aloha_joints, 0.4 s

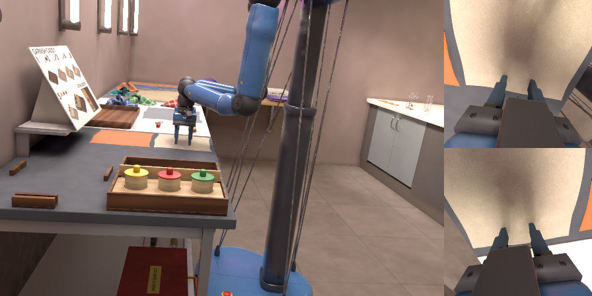R joints -10 -10 107 0 -97 -89, 366 -166 874, 0 0 -100, 99 14 0, 46. L joints -40 -2 99 0 -97 -42, 343 -8 874, 0 0 -100, -99 -14 0, 46. Torso joints 796. Base. Camera 115 1556 1286, 4 -97 -26, -99 -7 10
[-0.706, -0.031, 1.723, 0.000, -1.693, -0.726, 0.49, -0.168, -0.183, 1.873, 0.003, -1.690, -1.545, 0.49, 0.796, 0.000, 0.000, 0.000]

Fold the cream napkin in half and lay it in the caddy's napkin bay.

[-0.702, -0.032, 1.701, 0.001, -1.667, -0.728, 0.49, -0.171, -0.183, 1.850, 0.001, -1.666, -1.543, 0.49, 0.796, 0.000, 0.000, 0.000]
